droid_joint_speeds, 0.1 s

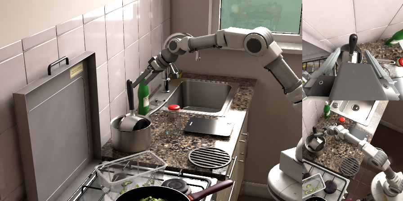R joints 50 35 -12 72 27 33 -12, 439 -601 1139, 47 -50 -73, -84 -51 -19, 80. Torso joints 291. Camera 1195 1025 1775, -41 -83 -37, -89 45 -1

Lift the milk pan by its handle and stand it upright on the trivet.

[0.00, 0.00, 0.00, 0.00, 0.00, 0.00, 0.00, 0.00, 0.000]
